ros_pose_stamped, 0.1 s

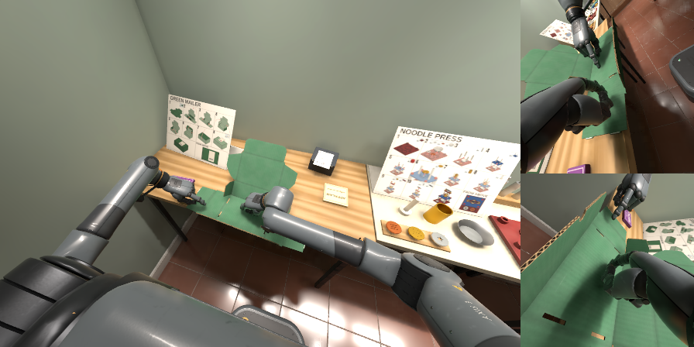R 478 154 816, 21 -6 -98, 20 98 -1, 0, tips 36 77 94, 30 110 121, 6 40 65, -13 38 60. L 433 439 830, 11 -2 -99, -29 95 -5, 0, tips 35 -78 94, 30 -110 120, 6 -40 65, -13 -38 60. Head 18 47. Camera 125 23 1453, 65 21 -73, 31 -95 0
right_pose: {position: {x: 0.4782, y: 0.1537, z: 0.8164}, orientation: {x: 0.100, y: 0.989, z: -0.017, w: 0.109}}
right_gripper: {position: 0.0000}
right_thumb: {thumb_x: 0.0355, thumb_y: 0.0773, thumb_z: 0.0943}
right_index: {index_x: 0.0295, index_y: 0.1102, index_z: 0.1207}
right_middle: {middle_x: 0.0056, middle_y: 0.0403, middle_z: 0.0646}
right_ring: {ring_x: -0.0130, ring_y: 0.0376, ring_z: 0.0596}
left_pose: {position: {x: 0.4328, y: 0.4385, z: 0.8305}, orientation: {x: -0.150, y: 0.987, z: -0.016, w: 0.055}}
left_gripper: {position: 0.0000}
left_thumb: {thumb_x: 0.0351, thumb_y: -0.0776, thumb_z: 0.0940}
left_index: {index_x: 0.0295, index_y: -0.1099, index_z: 0.1203}
left_middle: {middle_x: 0.0056, middle_y: -0.0404, middle_z: 0.0647}
left_ring: {ring_x: -0.0130, ring_y: -0.0377, ring_z: 0.0597}
head: {pan: 0.312, tilt: 0.820}

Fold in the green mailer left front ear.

right_pose: {position: {x: 0.4781, y: 0.1522, z: 0.8091}, orientation: {x: 0.099, y: 0.989, z: -0.033, w: 0.107}}
right_thumb: {thumb_x: 0.0356, thumb_y: 0.0773, thumb_z: 0.0941}
right_index: {index_x: 0.0295, index_y: 0.1102, index_z: 0.1202}
right_middle: {middle_x: 0.0056, middle_y: 0.0400, middle_z: 0.0653}
right_ring: {ring_x: -0.0128, ring_y: 0.0376, ring_z: 0.0596}
left_pose: {position: {x: 0.4094, y: 0.4529, z: 0.8220}, orientation: {x: -0.095, y: 0.993, z: -0.015, w: 0.066}}
left_index: {index_x: 0.0297, index_y: -0.1099, index_z: 0.1202}
left_middle: {middle_x: 0.0056, middle_y: -0.0405, middle_z: 0.0647}
left_ring: {ring_x: -0.0128, ring_y: -0.0378, ring_z: 0.0596}
